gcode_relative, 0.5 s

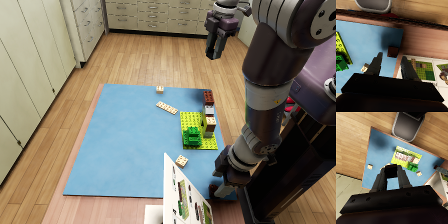R 314 -113 1168, 2 -1 -100, -52 85 -2, 30. L 308 252 946, 16 -1 -99, 7 100 0, 52. Base. Camera 495 540 1495, -5 -72 -69, -100 0 7

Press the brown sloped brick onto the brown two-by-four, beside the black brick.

T1 G91 G1 X-10.4 Y54.2 Z-58.7 A0.6 B0.0 C-20.6 S0.4
T2 G91 G1 X0.1 Y0.5 Z-0.2
